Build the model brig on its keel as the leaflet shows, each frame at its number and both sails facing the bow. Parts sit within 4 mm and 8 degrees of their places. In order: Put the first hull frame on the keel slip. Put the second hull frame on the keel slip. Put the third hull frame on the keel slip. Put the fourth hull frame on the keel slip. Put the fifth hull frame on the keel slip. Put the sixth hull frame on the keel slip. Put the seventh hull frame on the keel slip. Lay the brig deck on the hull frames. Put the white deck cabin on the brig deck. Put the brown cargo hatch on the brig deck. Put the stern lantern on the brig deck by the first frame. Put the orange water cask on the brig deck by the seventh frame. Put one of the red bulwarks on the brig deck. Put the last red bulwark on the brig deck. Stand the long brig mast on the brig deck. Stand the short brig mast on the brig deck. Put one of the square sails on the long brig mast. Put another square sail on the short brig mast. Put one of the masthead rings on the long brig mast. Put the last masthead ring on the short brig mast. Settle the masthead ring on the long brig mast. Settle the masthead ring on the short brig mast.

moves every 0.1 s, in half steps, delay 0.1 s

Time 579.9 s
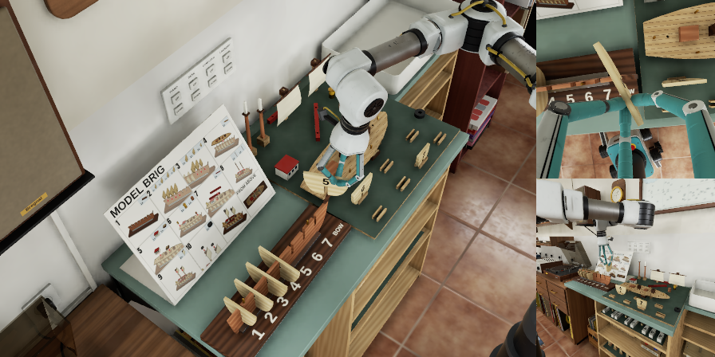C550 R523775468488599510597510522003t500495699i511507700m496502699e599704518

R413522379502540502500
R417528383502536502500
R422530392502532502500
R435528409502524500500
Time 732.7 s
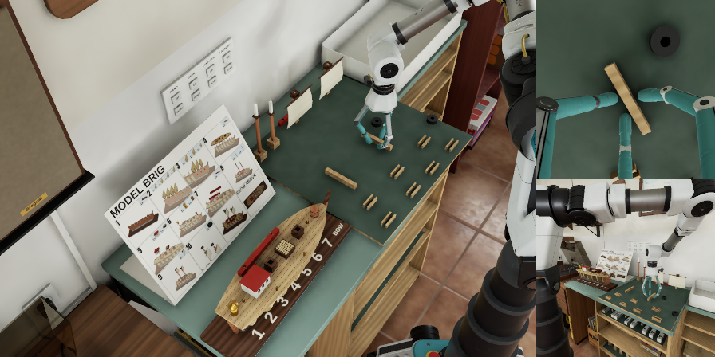C550 R562821547500600500599500486028t500482699i521512699m484509699e633696561

Ri496498500
Ri496497500
hold
hold
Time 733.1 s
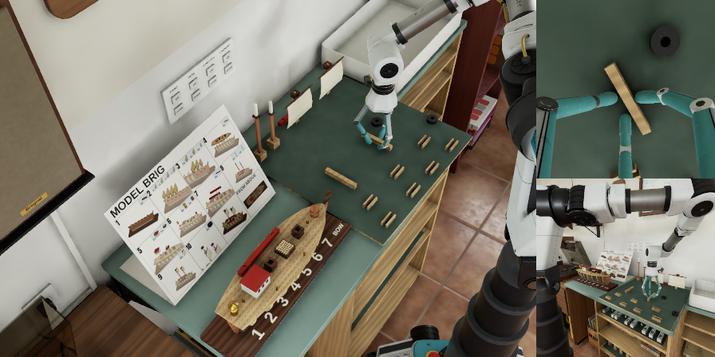C550 R562821547500600500599500486026t500481699i517510699m483509699e633696561

hold
hold
hold
R500500496
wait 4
R502476498
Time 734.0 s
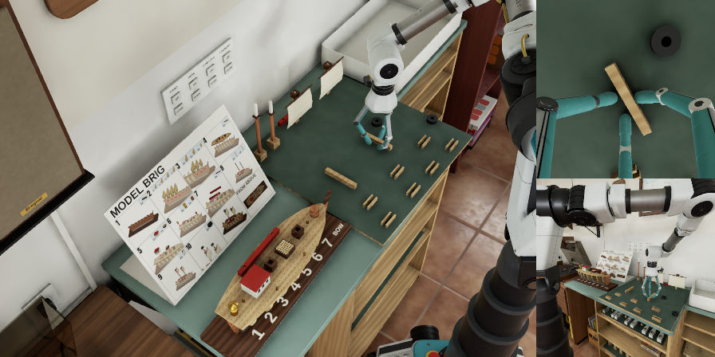C550 R562822547500600500599500486025t500481699i517510699m483509699e633696561

R500456498t500498500i501501500m498501500
R492438501
R479430506500502500500i501501500m499501500
R454422518500508498500e496506502
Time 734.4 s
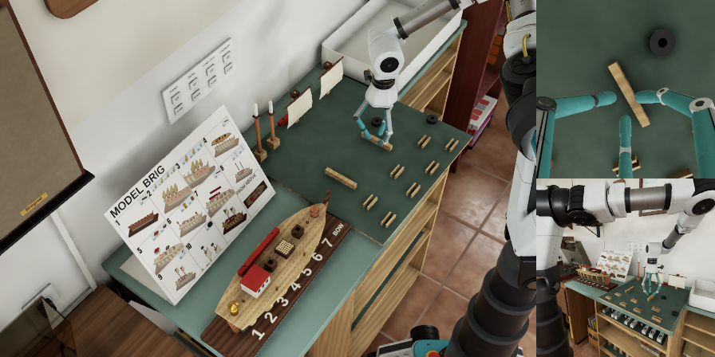C550 R561814548500600500599500486029t500480699i518510699m482510699e636694560

R429416529500514498500e480516504
R406416541502522496500
R393422548502528496500
R384432555502532496500
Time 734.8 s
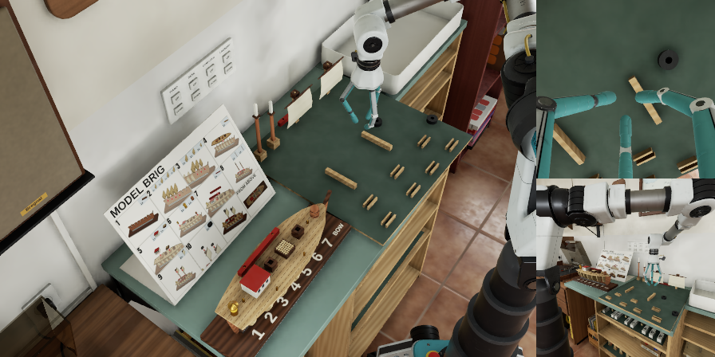C550 R550803553501600500598499478029t500479699i518510699m482510699e633696561

R379440560502534496500
R379448562502536496500
R375452562502538496500
R374458560502536496500
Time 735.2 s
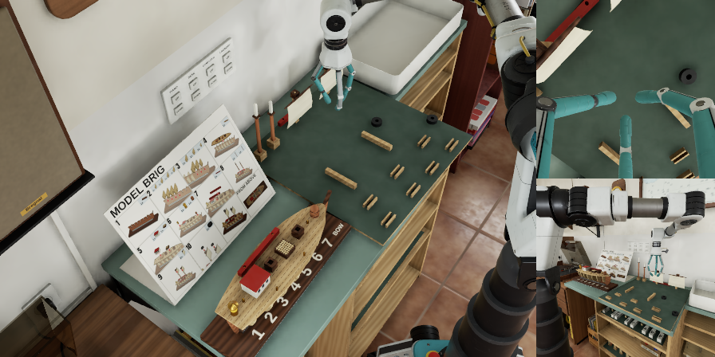C550 R530793563504600500591497460029t500479699i518510699m482510699e617701562

R372466558502536496500e361522480
R376476558502532496500e356520470
R384482557502528498500
R403490549502520498500
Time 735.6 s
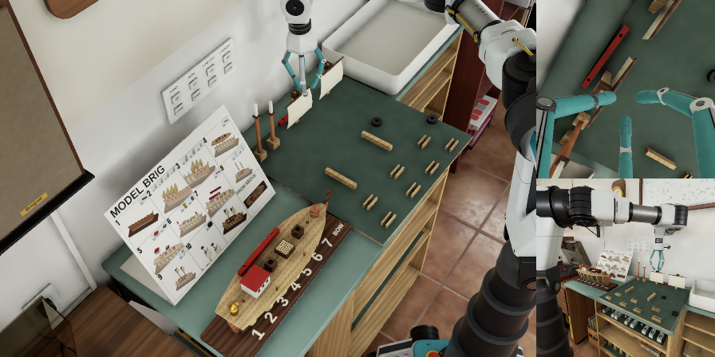C550 R509788573506600499582494442029t500479699i518510699m482510699e596705560

R428494537502514500500
R458496522
hold
hold
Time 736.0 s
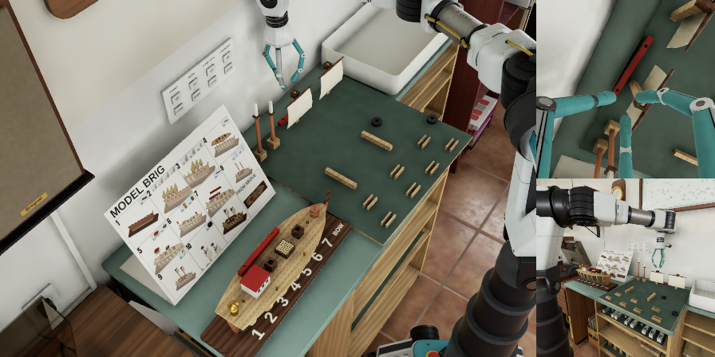C550 R497788579507600499577494436029t500479699i518510699m482510699e578707553

hold
hold
R502506498496498502500
R504518498494498503500
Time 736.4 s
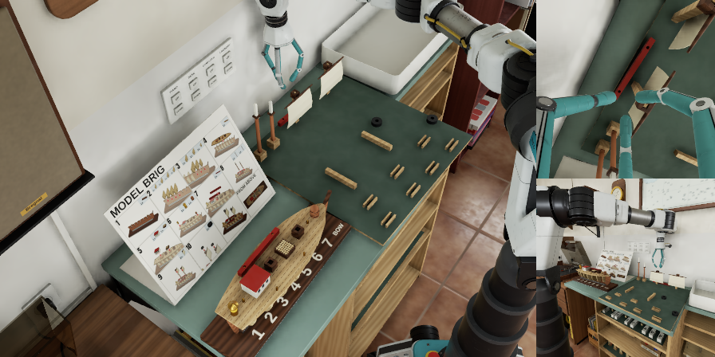C550 R497788579507600499577494436029t500479699i518510699m482510699e578707553

R506546497493498505500
R509570495496498504500
R509584493
R509588491
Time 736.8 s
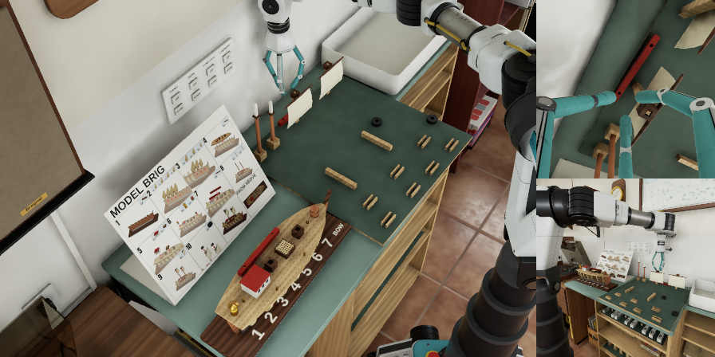C550 R497798579505600496578493438029t500479699i518510699m482510699e578711553

R507582491
R509576493
R509568493
R507560493
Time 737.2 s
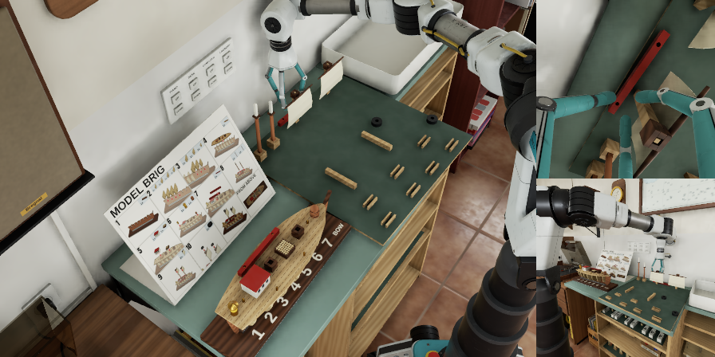C550 R498810578505600496578493438029t500479699i518510699m482510699e578715552

R505552494
R505542494
R507532495
R505522494
